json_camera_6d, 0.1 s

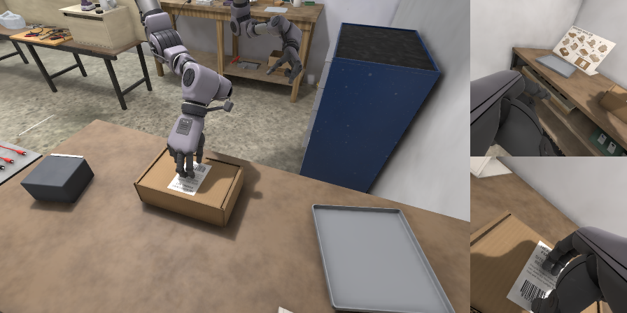R -111 27 642, -2 74 67, -32 63 -70, 41, tips 15 18 125, 23 75 126, 5 75 125, -11 40 66, -27 38 59. L 176 -308 920, -62 79 -1, -67 -52 54, 71, tips 15 12 123, 26 -103 125, 5 -44 74, -11 -40 66, -27 -38 60. Base. Camera 561, 1 -73 -69
{"right": {"position": [-0.111, 0.027, 0.642], "rotation": [0.946, 0.231, -0.229, -0.325, 0.634, -0.702], "gripper": 0.041, "thumb": [0.015, 0.018, 0.125], "index": [0.023, 0.075, 0.126], "middle": [0.005, 0.075, 0.125], "ring": [-0.011, 0.040, 0.066], "little": [-0.027, 0.038, 0.059]}, "left": {"position": [0.176, -0.308, 0.920], "rotation": [-0.418, -0.335, -0.845, -0.669, -0.516, 0.535], "gripper": 0.071, "thumb": [0.015, 0.012, 0.123], "index": [0.026, -0.103, 0.125], "middle": [0.005, -0.044, 0.074], "ring": [-0.011, -0.040, 0.066], "little": [-0.027, -0.038, 0.060]}, "base": [0.000, 0.000, 0.000]}

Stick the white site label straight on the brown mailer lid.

{"right": {"position": [-0.111, 0.032, 0.650], "rotation": [0.946, 0.232, -0.228, -0.325, 0.633, -0.703], "gripper": 0.042, "thumb": [0.015, 0.019, 0.124], "index": [0.023, 0.074, 0.126], "middle": [0.005, 0.075, 0.125], "ring": [-0.011, 0.040, 0.066], "little": [-0.027, 0.037, 0.059]}, "left": {"position": [0.176, -0.308, 0.920], "rotation": [-0.418, -0.335, -0.845, -0.669, -0.516, 0.535], "gripper": 0.071, "thumb": [0.015, 0.012, 0.123], "index": [0.026, -0.105, 0.124], "middle": [0.005, -0.044, 0.074], "ring": [-0.011, -0.040, 0.066], "little": [-0.027, -0.038, 0.060]}, "base": [0.000, 0.000, 0.000]}
